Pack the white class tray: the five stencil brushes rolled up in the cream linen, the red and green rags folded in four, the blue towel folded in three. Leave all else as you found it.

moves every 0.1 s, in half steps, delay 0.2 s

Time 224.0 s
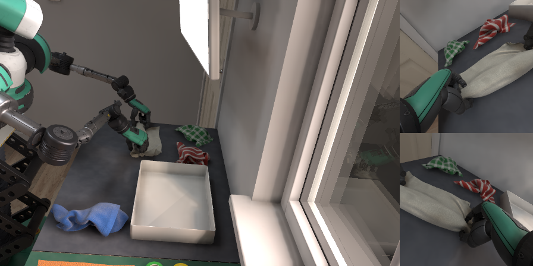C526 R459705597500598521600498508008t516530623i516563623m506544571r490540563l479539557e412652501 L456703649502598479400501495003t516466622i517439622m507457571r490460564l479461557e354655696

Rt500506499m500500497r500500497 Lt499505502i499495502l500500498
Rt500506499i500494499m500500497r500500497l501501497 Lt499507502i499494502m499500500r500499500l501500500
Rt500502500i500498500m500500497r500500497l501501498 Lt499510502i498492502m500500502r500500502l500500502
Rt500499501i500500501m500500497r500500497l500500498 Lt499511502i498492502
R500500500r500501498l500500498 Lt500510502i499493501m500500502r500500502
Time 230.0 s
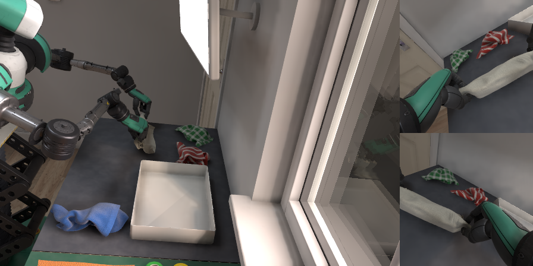C526 R459692598504598521600495506000t514539623i516553624m506545563r490543556l478542551e414647501 L456691649506598479400505495000t515460623i516444625m506455563r490457556l478458551e354651698

R508470494499500494500 L508468494502500495500
R510466493499500494500 L512466492502500495500
R512464492498500492500 L514466492501500493500
R513468490498500492500 L513466490501500493500
R515468484499500494500 L515468484501500493500
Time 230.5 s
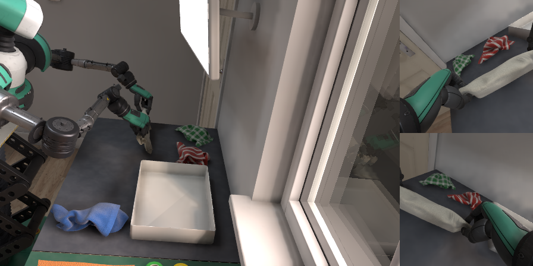C526 R462685596508598521599490506000t514539623i516553624m506545563r490543556l478542551e414645500 L459684648510598481401509495000t515460623i516444625m506455563r490457556l478458551e355651697

R517468479499502494500 L520468477501500493500
R521470473499502494500e498480481 L524470471503500492500
R523470468499502494500 L527470468
R523470463499502494500 L526472466502500495500
R523474463498502495500 L525474464501500493500
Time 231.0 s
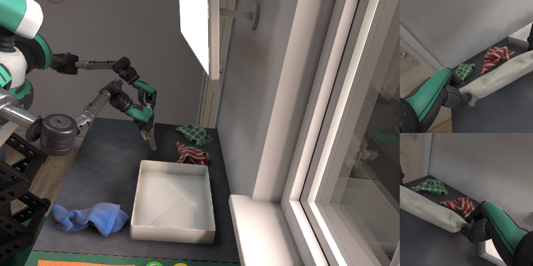C526 R467677591515597519599484506000t514539623i516553624m506545563r490543556l478542551e414641497 L464675642516597482401516495000t515460623i516444625m506455563r490457556l478458551e361654694

R521476469498500495500 L523476468501498493500
R517480475500500496500 L517482475502498495500
R509488487 L509488487
R503496497499502498500
L500500500
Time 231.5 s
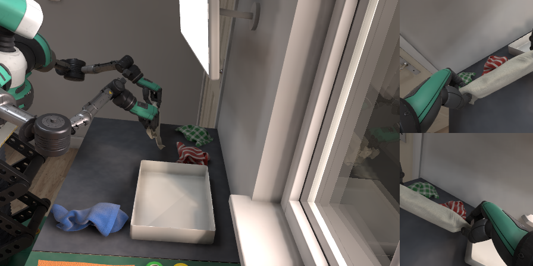C526 R472671583519596519598480505000t514539623i516553625m506545563r490543556l478542551e412638491 L471669634521596484402520495000t515460623i516444625m506455563r490457556l478458551e371658688

hold
hold
R499498498
hold
R499498498
hold
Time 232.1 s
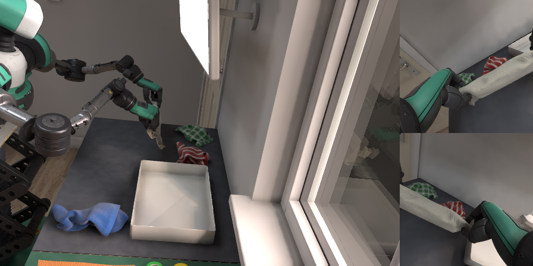C526 R473671583520596518598479504000t514539623i517553625m506545563r490543556l478542551e412638491 L471669634521596484402521495000t515460623i516444625m506455563r490457556l478458551e372658688

hold
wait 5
B500499500
hold
B500498500
B500497500
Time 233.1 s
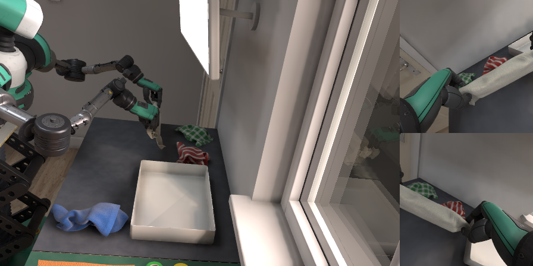C526 R473671582520596518598479504000t514539623i517553625m506545563r490543556l478542551e412638490 L471669634521596484402521495000t515460623i516444625m506455563r490457556l478458551e372658687

hold
B500498500
R498498501 B500497500
B500496500
B500496500
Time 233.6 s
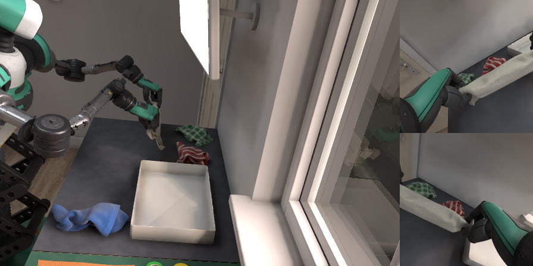C526 R473671581520596518598479504000t514539623i517553625m506545563r490543556l478542551e412638489 L471669633521596484402521495000t515460623i516444625m506455563r490457556l478458551e372658686

B500496500
B500496500
B500495500
B500495500
B500495500
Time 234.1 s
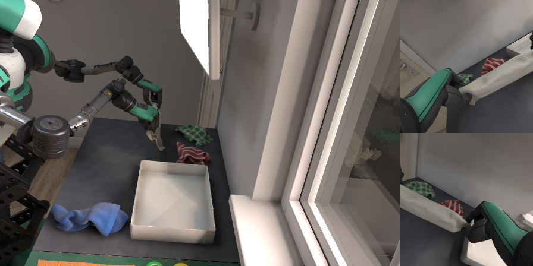C526 R473671579520596518598479504000t514539623i517553625m506545563r490543556l478542551e413638487 L471669631521596484402521495000t515460623i516444625m506455563r490457556l478458551e372658684

B500495500
B500495500
B500495500
B500494500
B500494500
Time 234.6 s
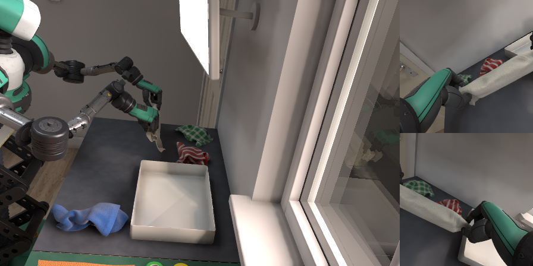C526 R473671576520596518598479504000t514539623i517553625m506545563r490543556l478542551e413638484 L471669628521596484402521495000t515460623i516444625m506455563r490457556l478458551e372658682

B500495500
B500495500
B500494500
B500494500
B500495499
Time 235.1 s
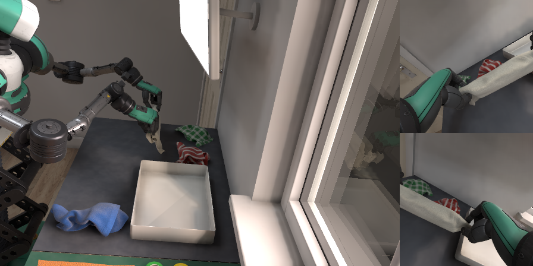C526 R473671573520596518598479504000t514539623i517553625m506545563r490543556l478542551e413638481 L471669625521596484402521495000t515460623i516444625m506455563r490457556l478458551e372658679

B500495499
B500495500
B500495501
B500496500
B500496500
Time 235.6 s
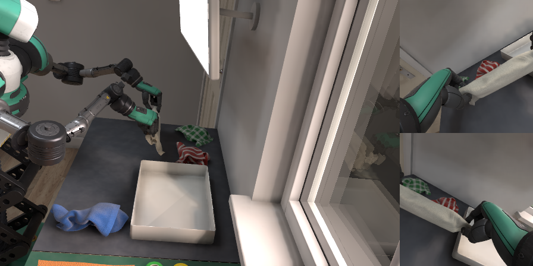C526 R473671570520596518598479504000t514539623i517553625m506545563r490543556l478542551e413638478 L471669622521596484402521495000t515460623i516444625m506455563r490457556l478458551e372658676

B500496500
B500496500
B500496500
B500497500
B500497500
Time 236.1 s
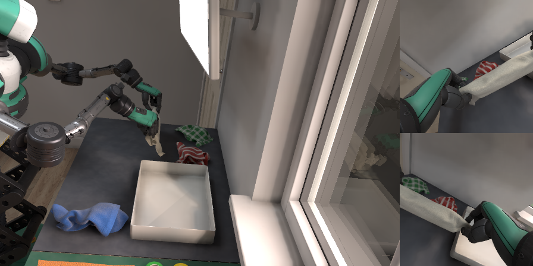C526 R473671568520596518598479504000t514539623i517553625m506545563r490543556l478542551e413638476 L472669620521596484402521495000t515460623i516444625m506455563r490457556l478458551e372658673

B500497500
hold
B500499500
B500498500
hold
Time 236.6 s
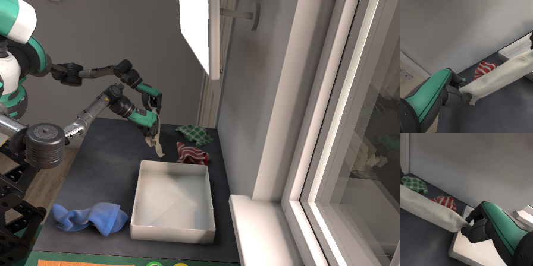C526 R473671566520596518598479504000t514539623i517553625m506545563r490543556l478542551e413638475 L472669618521596484402521495000t515460623i516444625m506455563r490457556l478458551e372658672

hold
hold
hold
B500499500
B500498500
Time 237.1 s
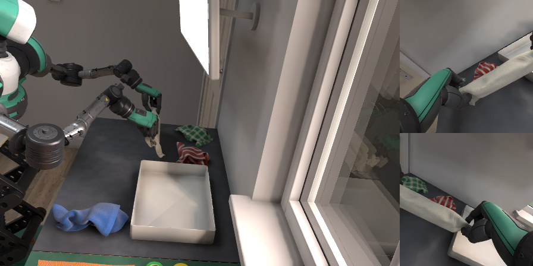C526 R473671566520596518598479504000t514539623i517553625m506545563r490543556l478542551e413638474 L472669618521596484402521495000t515460623i516444625m506455563r490457556l478458551e372658671

L499498498 B500498500
B500497500
B500496500
B500496500
B500496499
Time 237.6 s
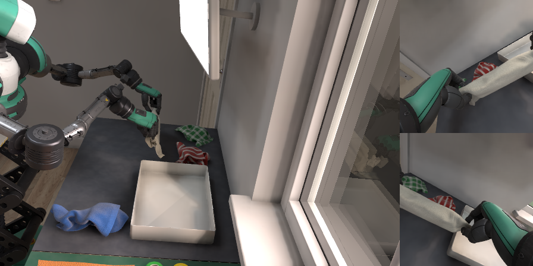C526 R473671565520596518598479504000t514539623i517553625m506545563r490543556l478542551e413638473 L472669617521596484402521495000t515460623i516444625m506455563r490457556l478458551e372658670

B500496500
B500495500
B500495500
B500495500
B500495500
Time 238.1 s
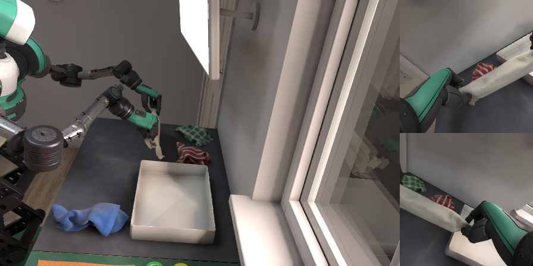C526 R473671563520596518598479504000t514539623i517553625m506545563r490543556l478542551e413638471 L472669614521596484402521495000t515460623i516444625m506455563r490457556l478458551e373658668

B500494500
B500495500
B500495500
B500496500
B500496500
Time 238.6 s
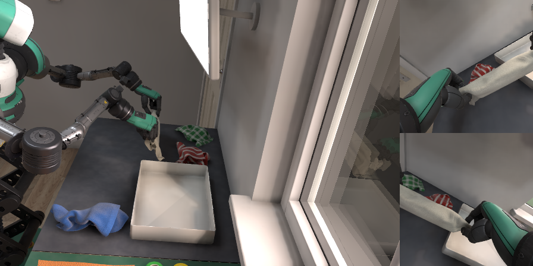C526 R474671560520596518598479504000t514539623i517553625m506545563r490543556l478542551e413638468 L472669611521596484402521495000t515460623i516444625m506455563r490457556l478458551e373658665

B500496500
B500497500
B500498500
B500498500
hold
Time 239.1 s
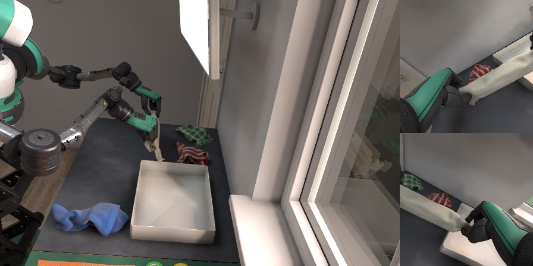C526 R474671558520596518598479504000t514539623i517553625m506545563r490543556l478542551e413638466 L472669609521596484402521495000t515460623i516444625m506455563r490457556l478458551e373658663

hold
hold
hold
hold
R507498481 L507498481
R515498465499500498500 L515498465502500499500
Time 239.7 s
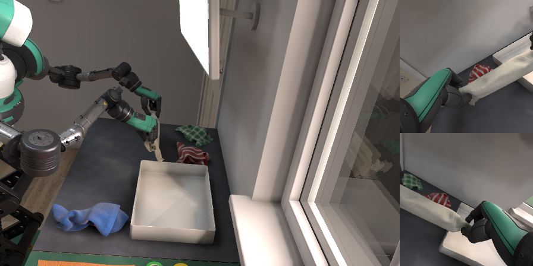C526 R474671557520596518598479504000t514539623i517553625m506545563r490543556l478542551e414638465 L472669609521596484402521495000t515460623i516444625m506455563r490457556l478458551e373658663

R520500453 L520498453
R522500448499500498500 L522500448501500497500
R523498445 L523498444501500497500
R524498443497500499500 L524498441
R526500437e480490465 L526498437501500497500
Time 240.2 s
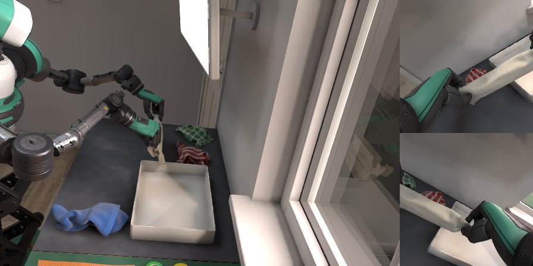C526 R478671548521596518597478504000t514539623i517553625m506545563r490543556l478542551e410638459 L476669600522596484402521495000t515460623i516444625m506455563r490457556l478458551e380661656

R528500437499500498500e477488464 L528500437503500497500
R529498434498500496500 L527500435
R527498435 L527498435501500497500t501492498i502508497
R526500437499500498500 L526498436501500497500t501490497i502510496
R529498438498500496500 L526498437503500497500t501488496i502512495
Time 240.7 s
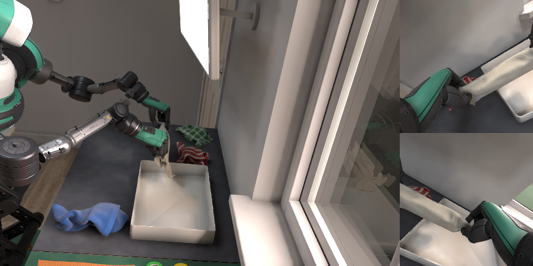C526 R486671532522596516597477505000t514539623i517553625m506545563r490543556l478542551e405636450 L484669583523596486403523495000t515460623i516444625m506455563r490457556l478458551e392663643

R527500439 L526498442t501486494i502515494
R524500441 L525500445501500497500t501484493i502517493e527490457
R522498446499500498500 L522498448500498496500t501482492i503519492e524490461
R521498451498502496500 L520498451t502482493
R519502456 L519502456500500496500
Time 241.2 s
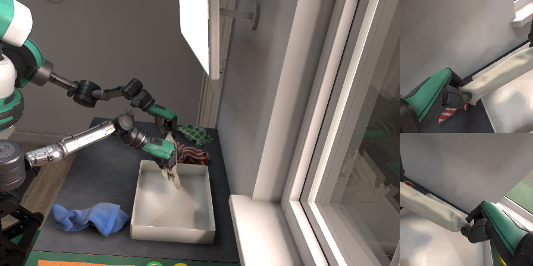C526 R493671515524596516597475505000t514539623i517553625m506545563r490543556l478542551e399636443 L491669566524596487403524496000t516459623i516443625m506455563r490457556l478458551e401662629

R518506459499500498500e489494490 L518504459t501484494i503517493
R518510459e489494490 L517512461t502482493i504519492
R518512459500500496500 L516514462498500496500t502482492
R517520464 L517518464500500496500i501520491
R514518467 L516518467i494517492
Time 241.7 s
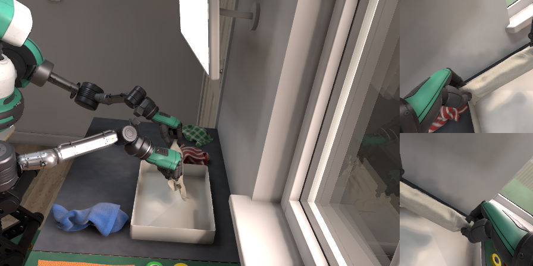C526 R499672503526595515596473505000t514539623i517553625m506545563r490543556l478542551e396635440 L497671554527596488404526495000t517458623i519443625m506455563r490457556l478458551e405660619

R513516470499500498500 L514514472500500496500t504486494
R511512475 L510510478i498517492
R506506484501500497500 L504506489
hold
L499500503
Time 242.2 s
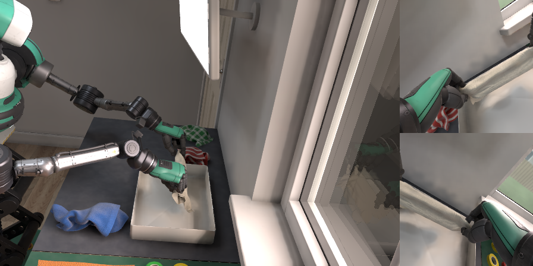C526 R503677495527595515596472505000t514539623i517553625m506545563r490543556l478542551e394636439 L501675546529595488404529496000t506455621i516445625m506455563r490457556l478458551e406660611

hold
hold
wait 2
R498500501 L498500501
R498512501 L498512501
R500524500 L501524502
